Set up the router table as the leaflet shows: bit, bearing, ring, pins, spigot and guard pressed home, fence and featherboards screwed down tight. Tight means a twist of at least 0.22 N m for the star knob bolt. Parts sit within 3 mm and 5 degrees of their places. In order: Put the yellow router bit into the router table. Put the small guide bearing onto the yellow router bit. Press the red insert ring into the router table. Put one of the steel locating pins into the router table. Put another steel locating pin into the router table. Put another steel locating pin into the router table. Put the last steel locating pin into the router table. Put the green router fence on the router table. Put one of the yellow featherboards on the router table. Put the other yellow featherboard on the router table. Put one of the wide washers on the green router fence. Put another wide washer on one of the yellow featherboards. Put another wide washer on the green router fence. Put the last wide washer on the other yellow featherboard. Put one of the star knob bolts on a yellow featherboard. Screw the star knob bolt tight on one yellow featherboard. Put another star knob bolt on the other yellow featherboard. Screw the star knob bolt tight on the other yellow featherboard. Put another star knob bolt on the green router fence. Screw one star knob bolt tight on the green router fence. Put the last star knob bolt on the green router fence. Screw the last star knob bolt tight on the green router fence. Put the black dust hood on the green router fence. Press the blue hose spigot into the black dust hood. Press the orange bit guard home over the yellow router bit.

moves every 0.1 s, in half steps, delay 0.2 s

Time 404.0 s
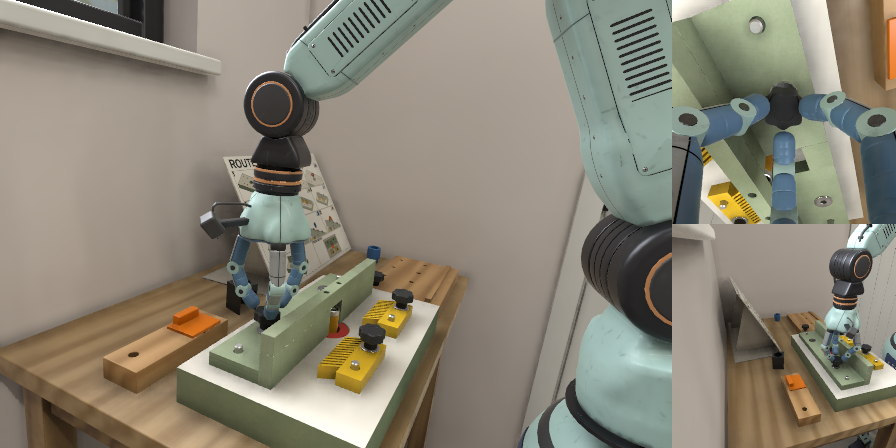C514 R484558374500600500460500592026t500479647i518511647m482511646e550441358

R500500500500382500500
R500500500500382500500
R500500500500384500500
R500500500500384500500
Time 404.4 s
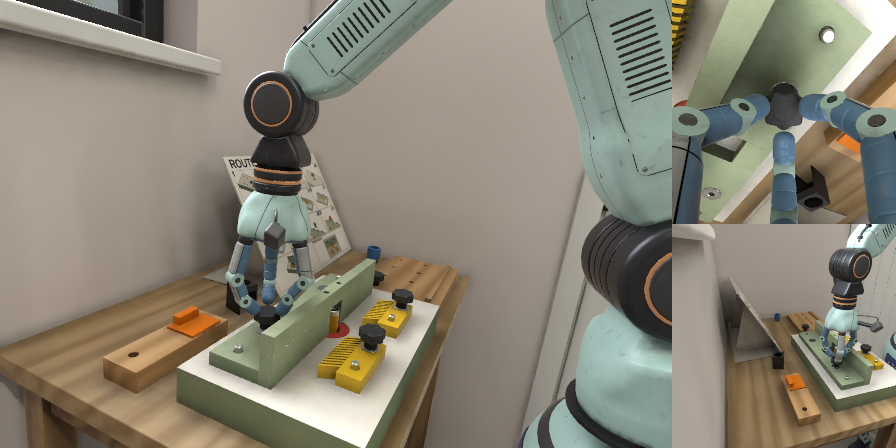C514 R484558374500600500403500526026t500479647i518511647m482511646e550441358

R500500500500382500500
R500502500502380500500
R500504500502384502500
R500508500500430500500
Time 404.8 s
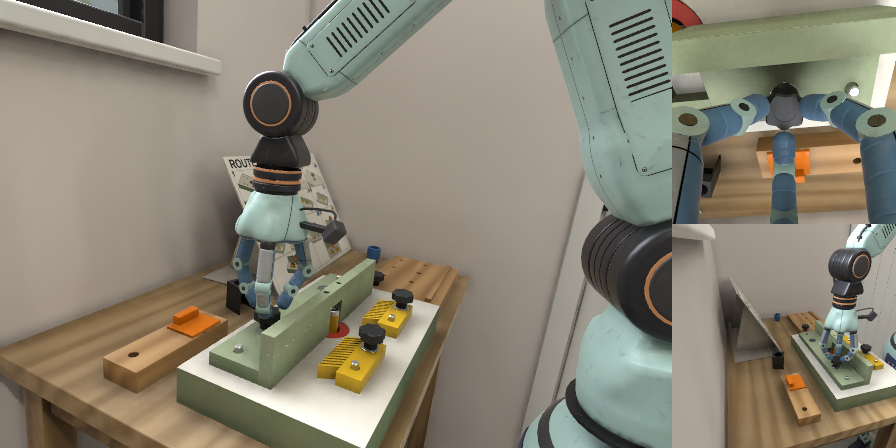C514 R484558374500600500419500441026t500479647i518511647m482511646e550441358

R500510500500502500500
R500510500500562500500t500499500i501499500
R500508500500598500500
R500508500498614500500
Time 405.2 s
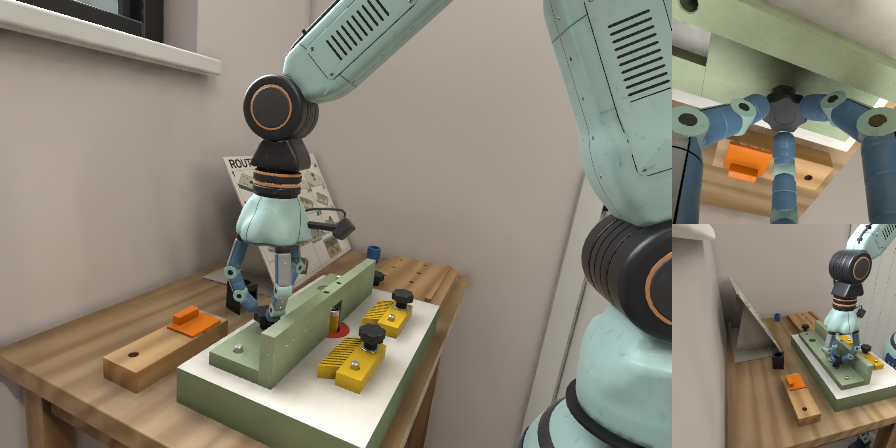C514 R484559374500600500440500420026t500479647i518511646m482511646e549441358

R500508500498620500500
R500508500500620498500i499500501
R500508500500620498500t500501500i499500500m500499500
R500506500500620500500t500504498i494498498m505496498
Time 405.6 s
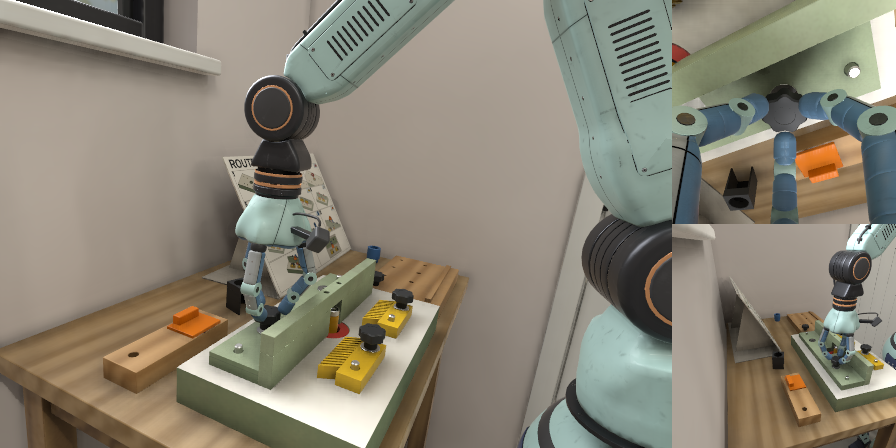C514 R484559374500600500400500491026t500479646i519510646m482511646e549441358

R500508500500620500500t500506498i493497497m506496497
R500508500498620500500
R500506500498622500500i494498498m505497498
R500508500500620500500
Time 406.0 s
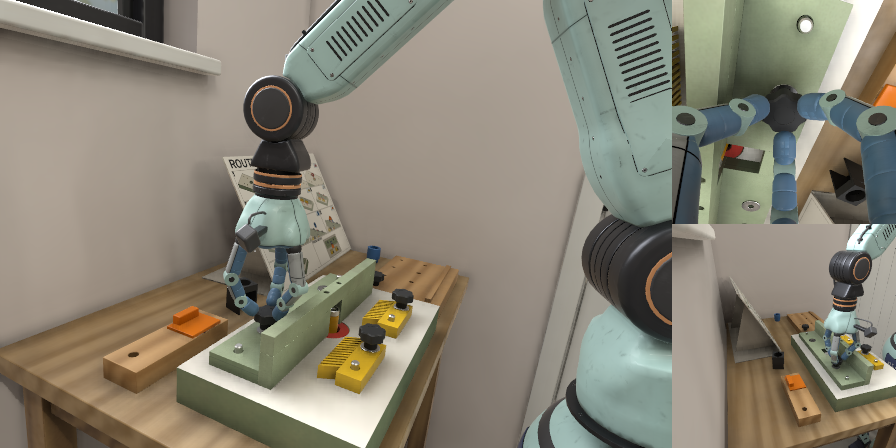C514 R484559374500600500431500572024t500480646i518509645m483510645e549441358

R498508500500620500500
R498502500500604500500
R498496500500580500500
R500494500500520500500
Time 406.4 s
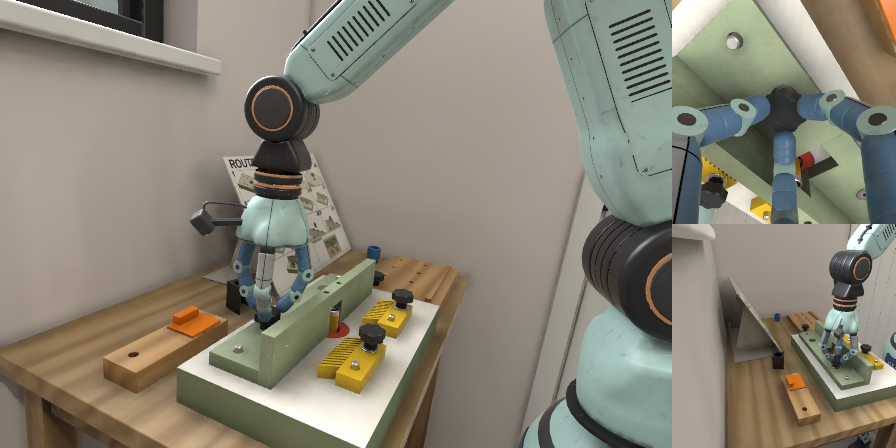C514 R484559373500600500512500599024t500480646i518509645m483510645e549441358

R500496500500442500500i494498498m505496498
R500500500500396500500t500499500i498500499m502498499
R500500500500384500500t500495502i504503502m496502502
R500500500500384500500i505503503
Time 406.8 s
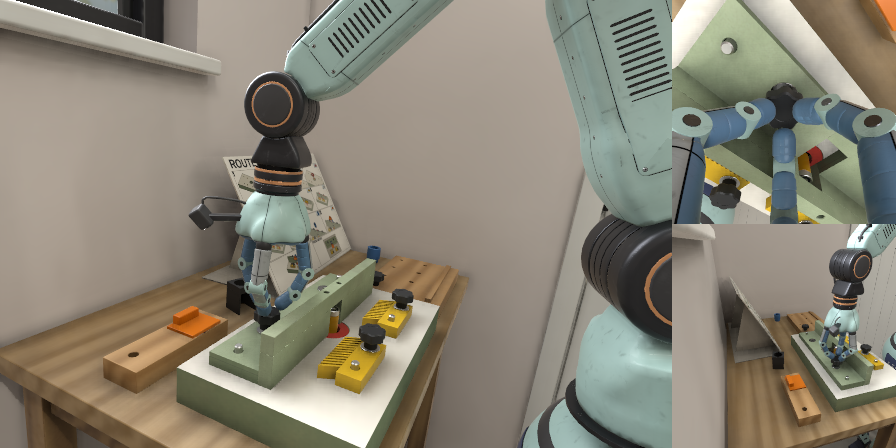C514 R484558374500600500503500600015t500484645i513508644m487508644e550441358

R500500500500384500500
R500502500500384500500
R498500500500382500500
R500500500502380500500
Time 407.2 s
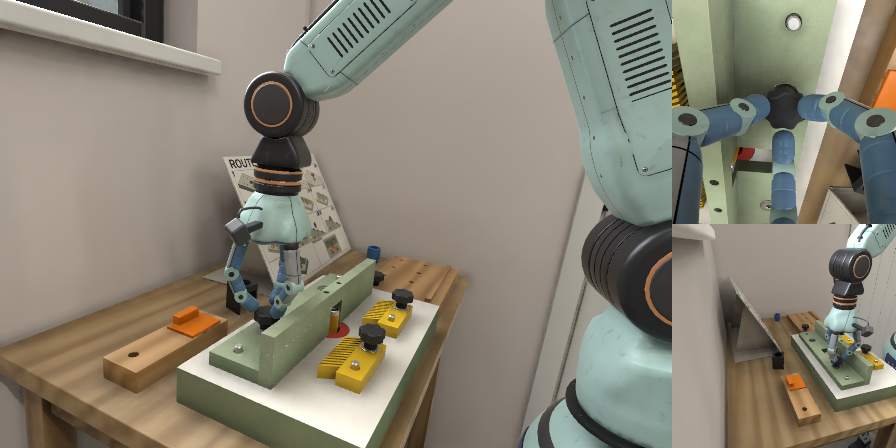C514 R484558373500600500425500566024t500480646i517510647m483510646e550441358

R500500500502380502500
R500500500500384500500
R500500500500384500500
R500502500500382500500
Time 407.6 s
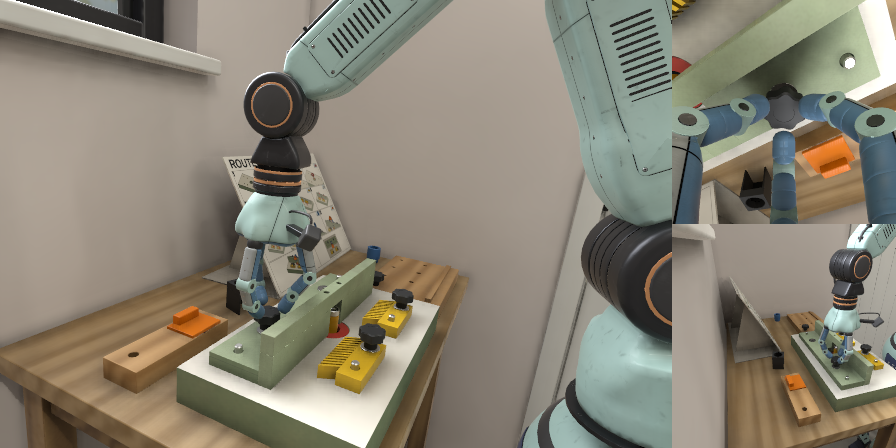C514 R484558373500600500402500482025t500479647i518511647m482510646e550441358

R500504500500382500500
R500504500500414500500
R500502500502464500500
R500500500502490500500i501499500
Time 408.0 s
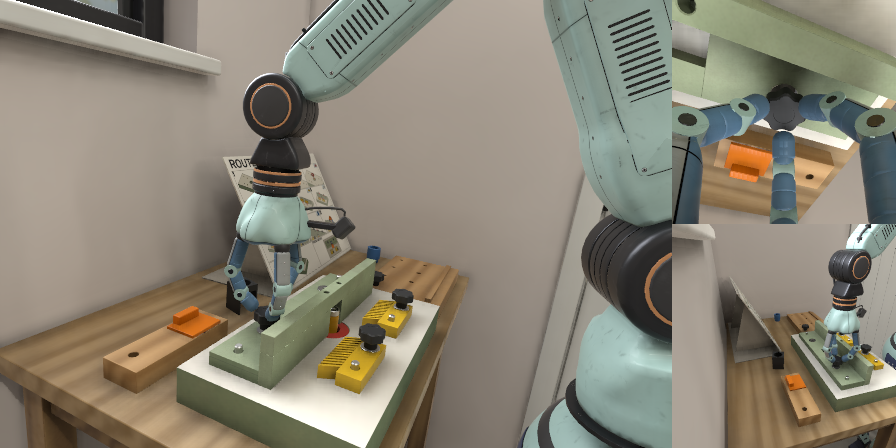C514 R484559373500600500450500413025t500479647i518511647m482510646e549441358

hold
hold
R500504500500516500500
R500510500498542500500
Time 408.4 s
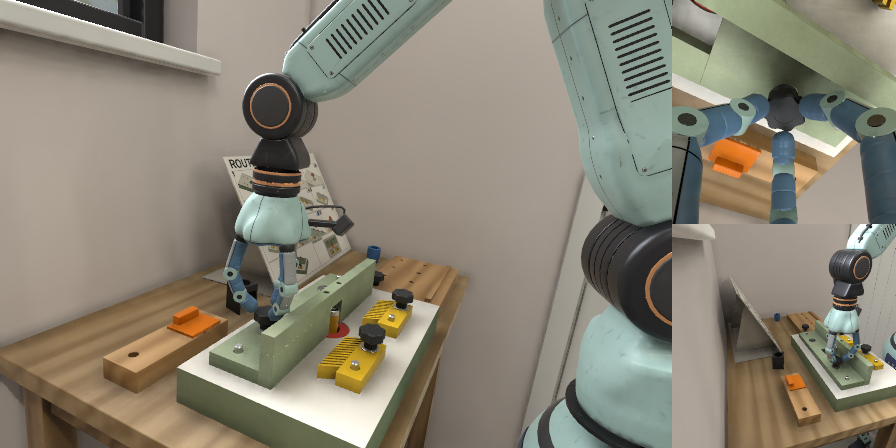C514 R484559374500600500458500409026t500479647i518511647m482510646e549441358

R500510500498572500500
R500508500500598500500
R500508500500614500500
R500508500500620500500
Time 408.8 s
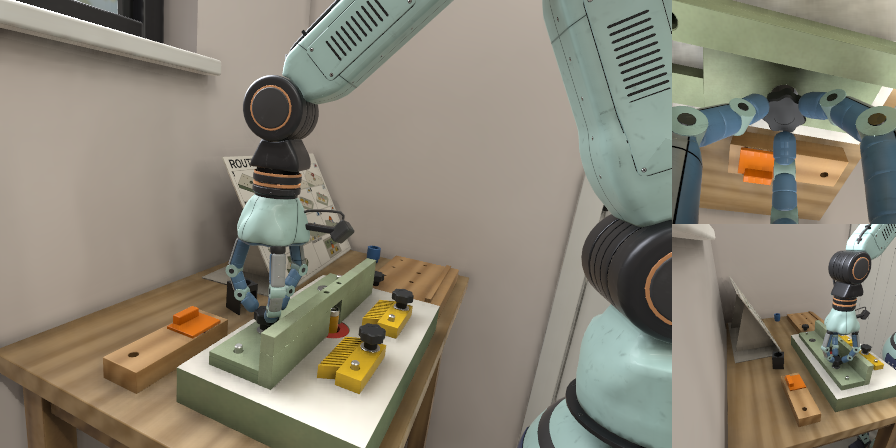C514 R484559374500600500426500432026t500479646i519510647m482511646e549441358

R500508500498618498500i499501500m499499501
R500508500498618500500
R500508500500620500500
R500508500500620500500
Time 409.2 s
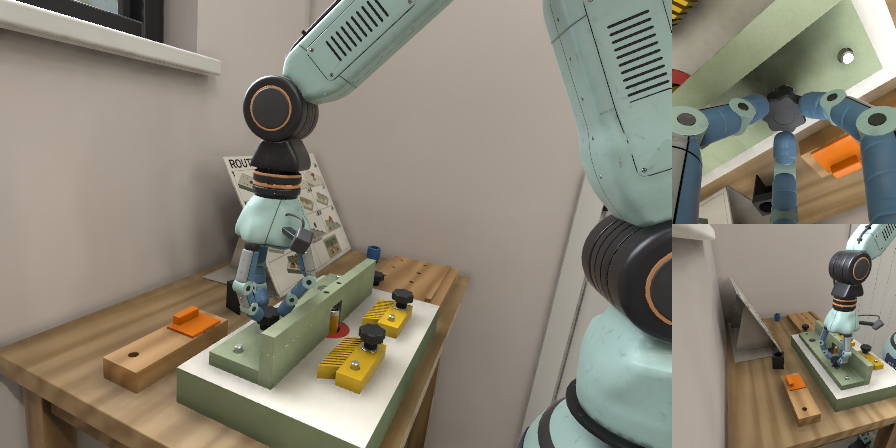C514 R484559374500600500401500514026t500479647i519510646m482511646e549441358

R500508500498620500500i498501500m499499501
R500508500498618500500
R500508500500618498500
R500508500500620498500m499499501
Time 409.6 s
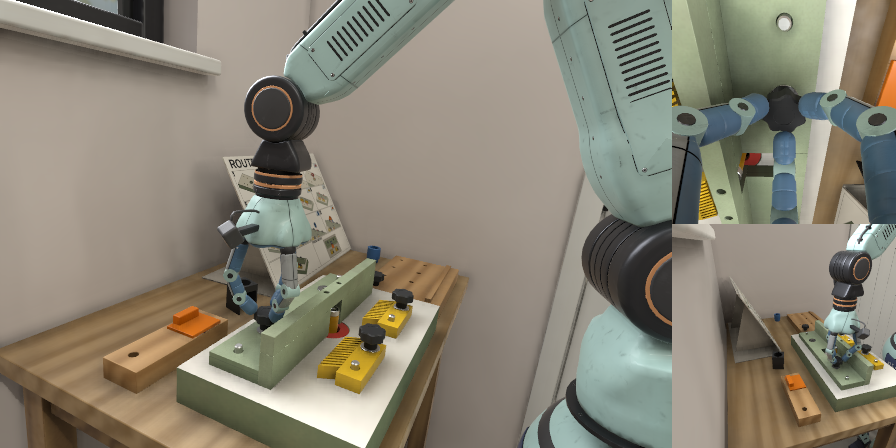C514 R484559373500600500449500586026t500479647i519510646m482511647e549441358

R500504500500604500500i498501500
R500496500500578500500
R500494500500518500500m499499500
R500498500500442500500
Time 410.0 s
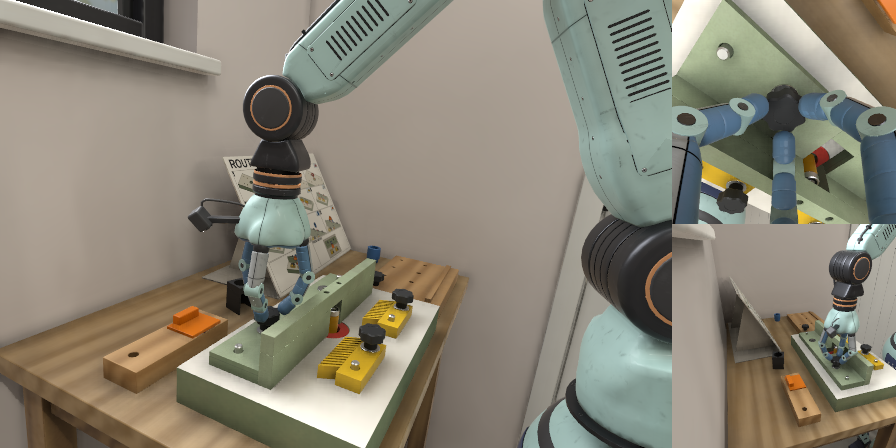C514 R484559373500600500527500596026t500479647i519510647m482511647e549441358

R500500500500396502500i501500500m500500499
R500500500500386502500m501501499
R500500502500382500500
R498500502500382500500
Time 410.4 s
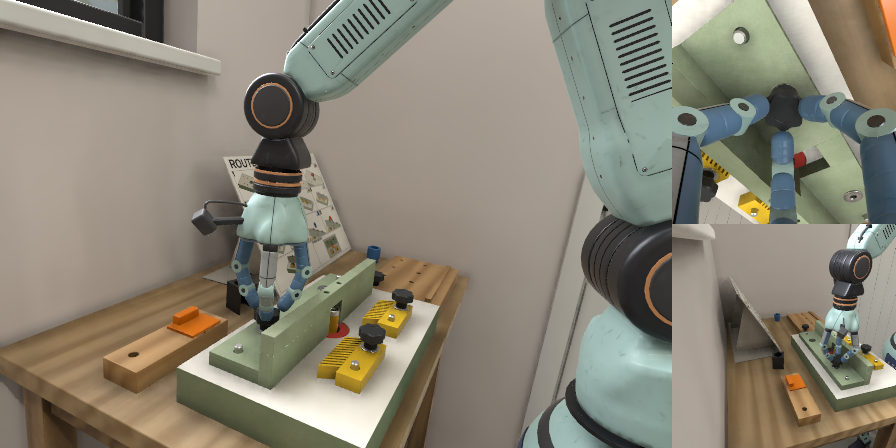C514 R484559373500600500482500598026t500479647i517511646m481510647e550441358

R498500500500382500500
R500500500502382500500
R500500500502382500500
R500500500500382500500
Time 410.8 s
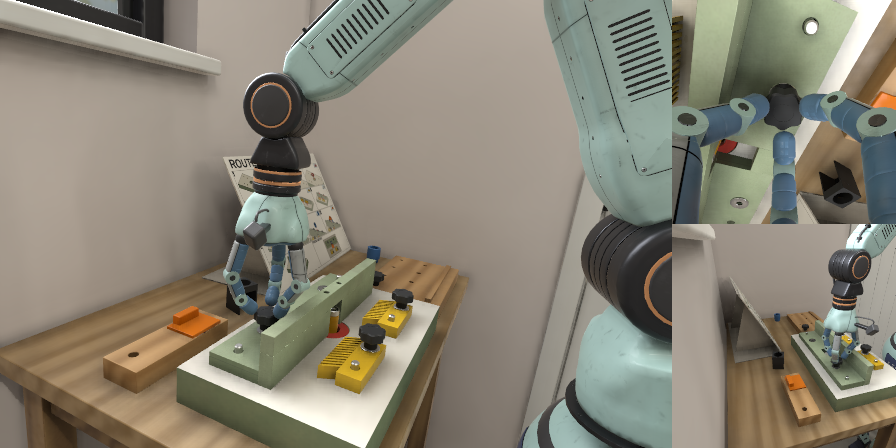C514 R484559374500600500412500547026t500479647i518511646m482510646e549441358

R500500500500382500500
R500500500500384500500
R500502500500382500500
R500504500500384500500
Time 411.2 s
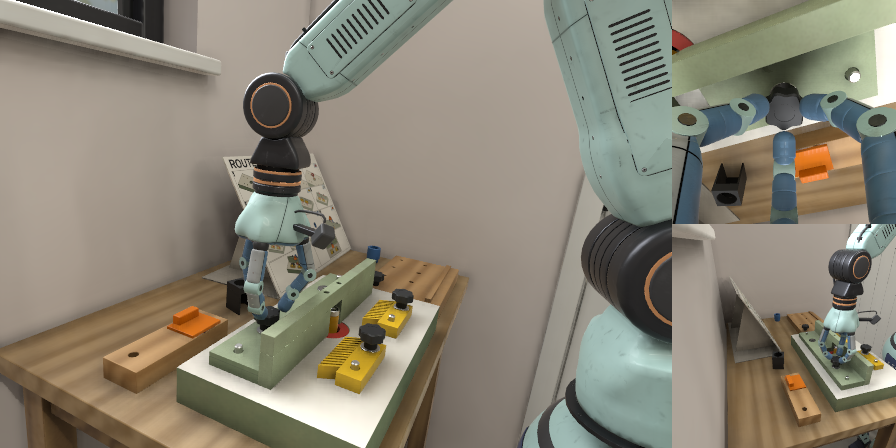C514 R484559374500600500408500460026t500479647i518511646m482510646e549441358

R500506500500430500500
R500510500500500500500i500499500
R500510500500560500500
R500508500500600500500m499500501
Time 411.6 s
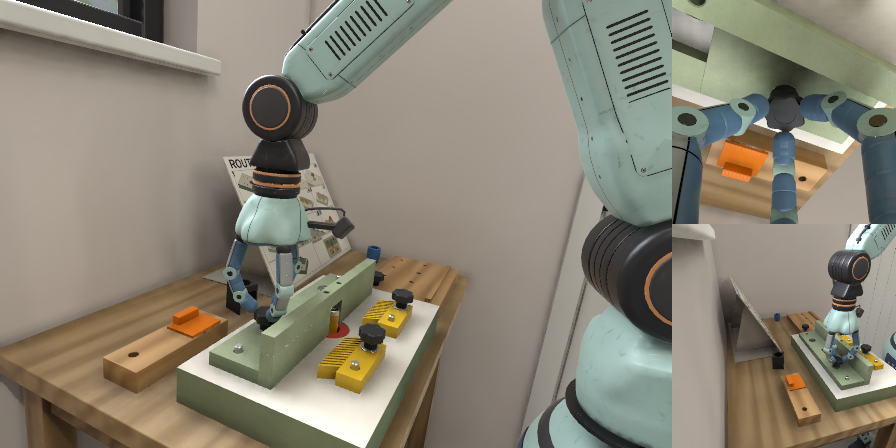C514 R484559374500600500449500414026t500479647i518512646m482510646e549441358

R500508500500616500500
R500508500500620500500
R500508500500620500500
R500508500500620500500m499499501
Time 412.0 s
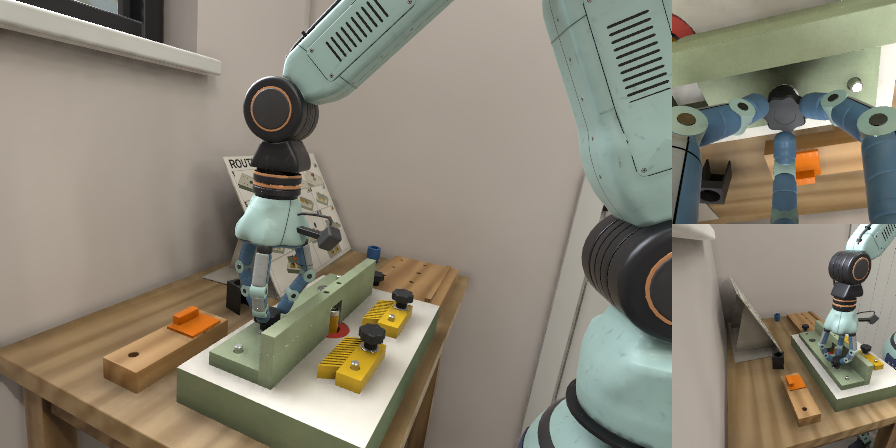C514 R484560374500600500405500470027t500479647i519510646m482511646e549441358

R500508500498620500500
R500508500498620500500i498500501
R500508500500620498500
R500508500500622498500t500501500
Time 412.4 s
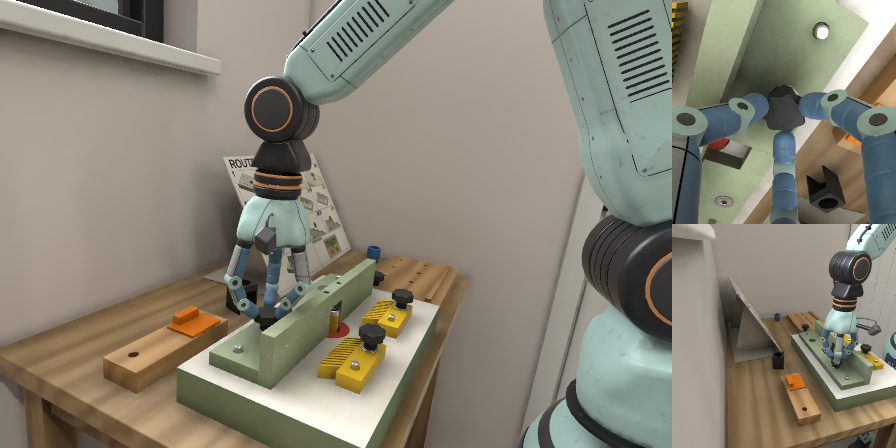C514 R484560374500600500417500555027t500478647i519510646m482511647e549441358

R500508500500620500500
R500508500500618500500
R500504500500604500500t500502500
R500496500500582500500
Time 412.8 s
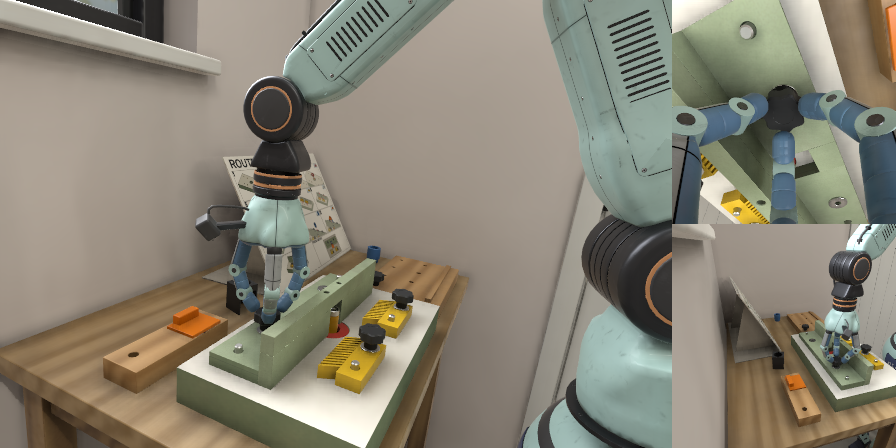C514 R484559374500600500491500600027t500478647i518510647m482510647e549441358

R500496500500550500500
R500498500500522500500
Ri500500499m500500499
hold
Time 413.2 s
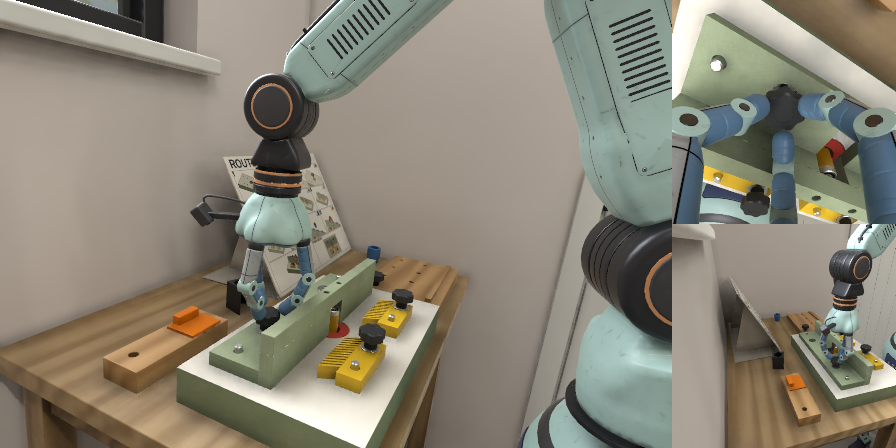C514 R484559374500600500541500591026t500480647i518510647m481510647e550441358

Rt500499499
R500500500500470500500t500499500
R500500500500422500500
R500500500500392500500
R498500500500382500500
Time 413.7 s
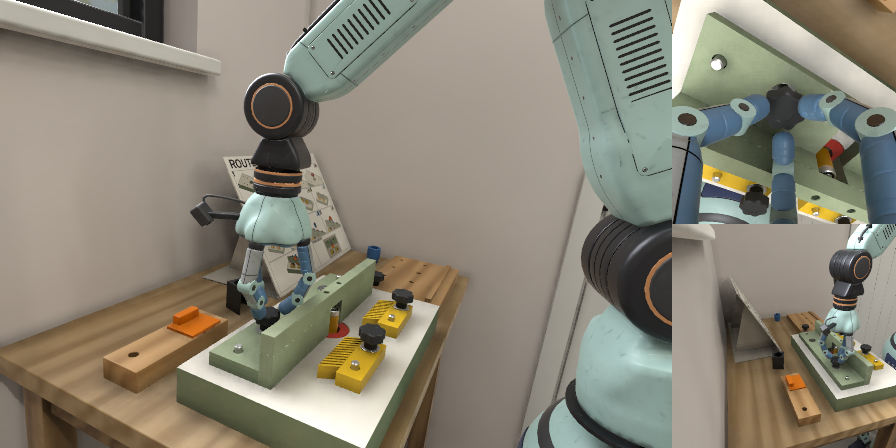C514 R484559374500600500533500594026t500479646i518510646m481510646e550441358

R498500500500382500500m501500500
R500500500500382500500
R502500500500384500500
R500500500500382500500
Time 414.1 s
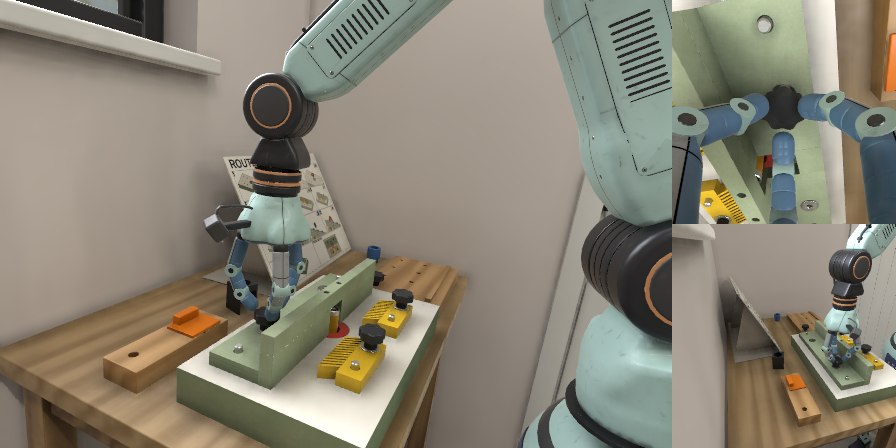C514 R484559374500600500450500587026t500479647i518510646m481510646e549441358

R500500500500382500500
R500500500500382500500
R500500500500382502500
R500500500500382502500
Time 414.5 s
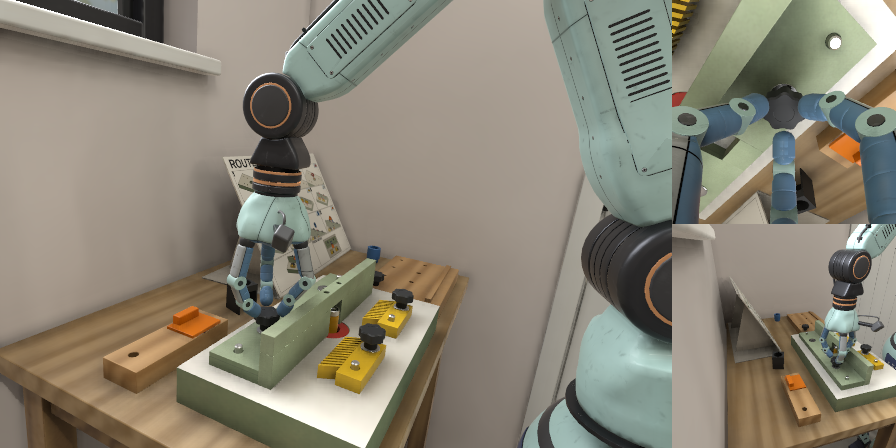C514 R484559373500600500401500515026t500479647i518510646m482510646e549441358

R500502500502384500500
R500504500502384500500
R500506500500430500500
R500510500500500500500
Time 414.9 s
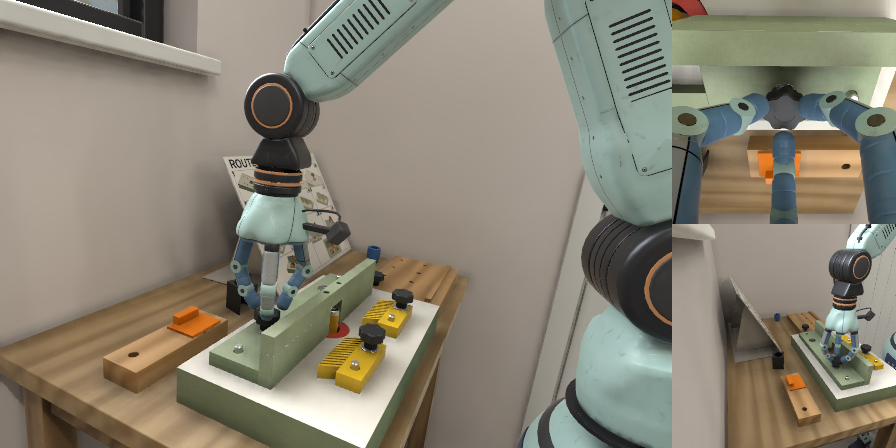C514 R484559374500600500426500432025t500479647i518510646m482510646e549441358

R500510500500560500500m500501500
R500508500500598500500i501500501
R500508500500616500500m499500501
R500508500500620498500
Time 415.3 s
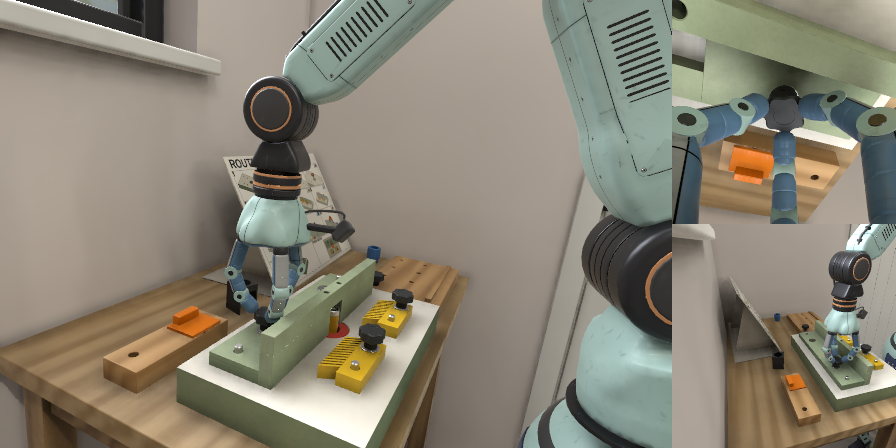C514 R484560374500600500434500425026t500479647i518510646m482511646e549441358

R500508500498622498500
R500508500498622500500t500501500
R500508500500620500500
R500508500500620500500i499501501
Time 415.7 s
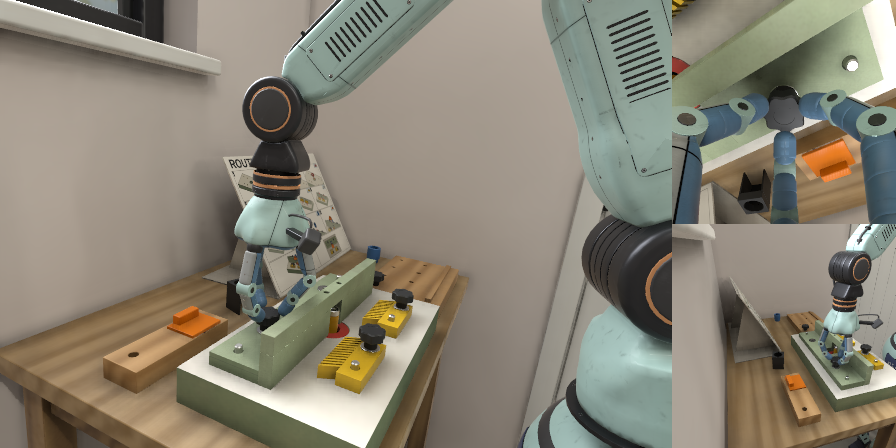C514 R484560374500600500400500503026t500479647i519510646m482511646e549441358

R500508500500622500500m498499501
R500508500500620500500
R500508500498620498500
R500508500498620498500t500501499
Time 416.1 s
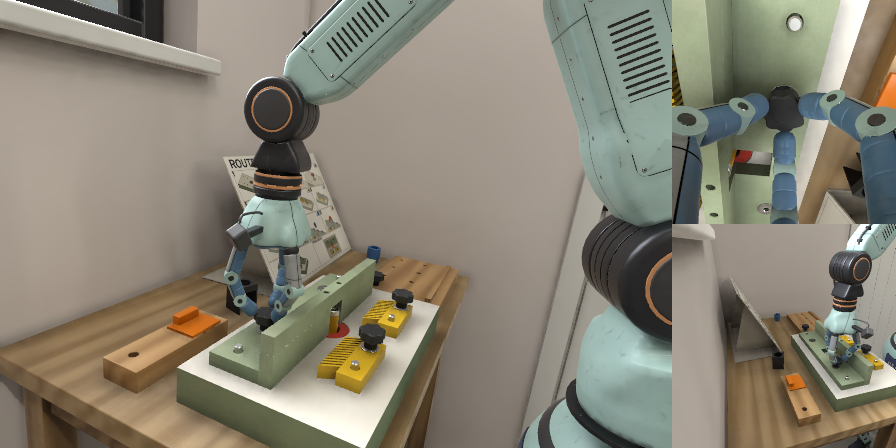C514 R484560374500600500440500580026t500479647i518510647m482511646e549441358

R500504500500604500500i500501500
R500498500500582500500
R500496500500520500500m499500500
R500496500500442500500t500501500
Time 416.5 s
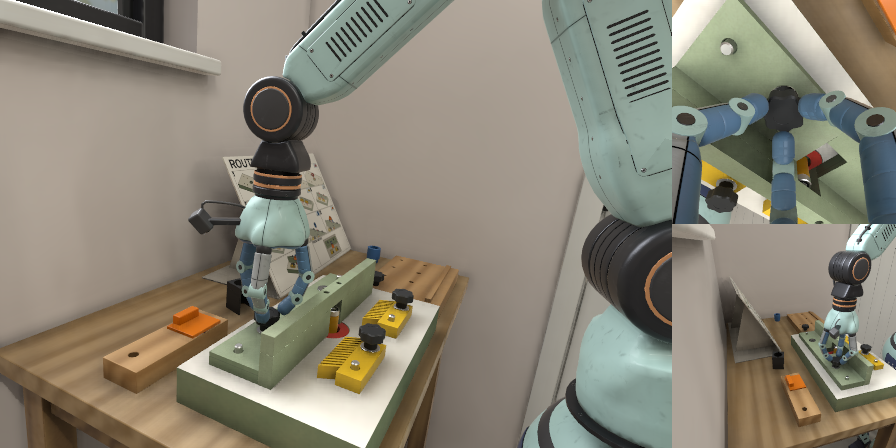C514 R484559374500600500520500598026t500478646i518510647m481510647e549441358

R500498500500396500500m501500500
R500500500502384500500t500500501i500499500m501500500
R500500500502384500500
R500500500500384500500
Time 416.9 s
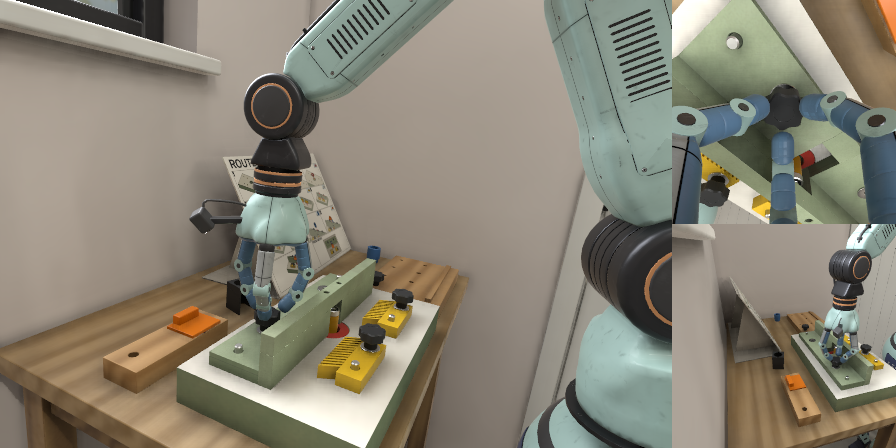C514 R484559374500600500493500600026t500480646i518511647m481510647e549441358

R500500500500380500500
R500500500500380500500
R500500500500382500500
R498500500500384500500
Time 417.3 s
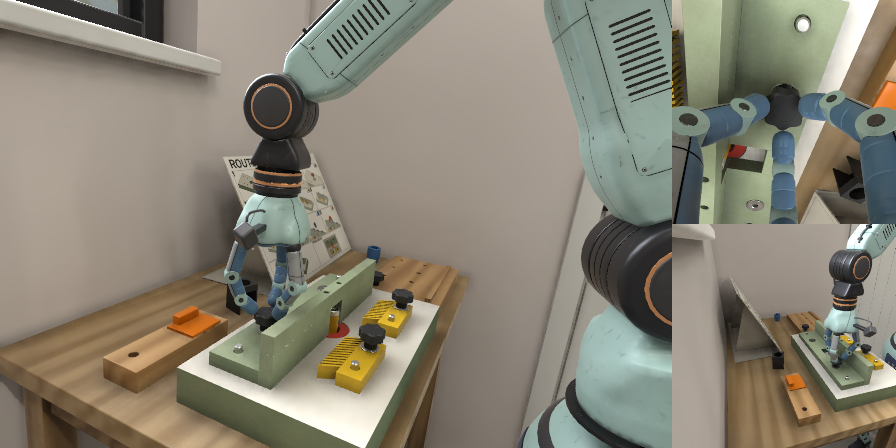C514 R484559374500600500418500557026t500479647i518510647m481510647e549441358

R500500500500384500500
R500500500500380500500
R500502500500382500500
R500504500502384500500
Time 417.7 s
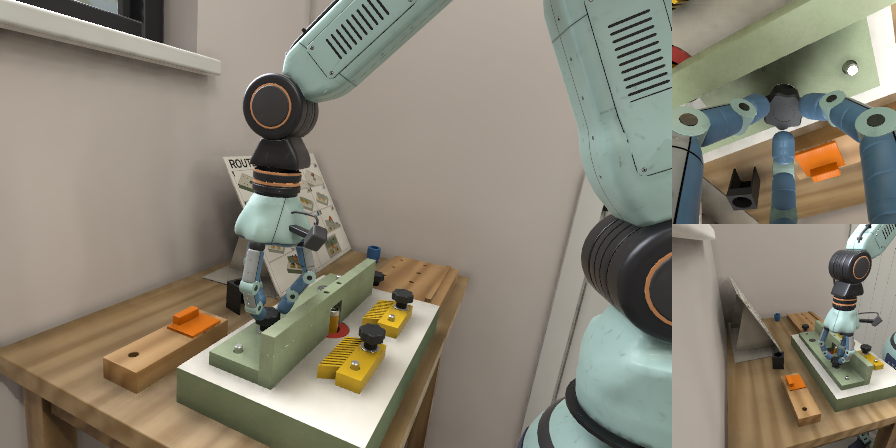C514 R484559373500600500404500472026t500479647i518510647m481510647e549441358

R500504500502414502500
R500502500500462500500
R500502500500490500500
Rm501501499
